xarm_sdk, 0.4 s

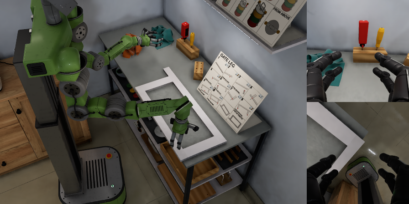R 540 -308 163, 0 0 -100, -57 -82 0, 90, tips 18 -53 147, 18 53 147, -18 53 147, -18 -53 146. L 610 561 168, 91 34 -23, 35 -94 -1, 67, tips 18 42 147, 18 -42 147, -18 -42 147, -18 42 146. Base. Camera 233 -1225 1463, 13 67 -73, 98 -19 -1
right.set_servo_cartesian([540.1, -308.4, 162.5, 180.0, 0.1, -34.8])
right.set_gripper_position(603)
right.move_thumb(18.0, -52.8, 146.7)
right.move_index(18.4, 52.7, 146.7)
right.move_middle(-18.4, 52.7, 146.8)
right.move_ring(-18.4, -52.8, 146.5)
left.set_servo_cartesian([609.7, 561.5, 167.5, -177.1, -76.4, 17.6])
left.set_gripper_position(455)
left.move_thumb(18.1, 41.9, 146.8)
left.move_index(18.4, -41.6, 146.5)
left.move_middle(-18.4, -42.0, 146.6)
left.move_ring(-18.4, 41.8, 146.2)
base.move(0.0, 0.0, 0.0)

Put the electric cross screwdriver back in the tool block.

right.set_servo_cartesian([537.1, -309.2, 163.8, 180.2, 0.0, -34.8])
right.move_thumb(18.0, -53.0, 146.7)
right.move_index(18.4, 53.0, 146.7)
right.move_middle(-18.4, 53.1, 146.8)
right.move_ring(-18.4, -52.8, 146.4)
left.set_servo_cartesian([606.8, 560.9, 169.9, -177.2, -76.7, 17.7])
left.move_index(18.4, -42.2, 146.8)
left.move_middle(-18.4, -42.5, 146.4)
left.move_ring(-18.4, 41.9, 146.2)
base.move(-1.0, -0.2, 0.0)
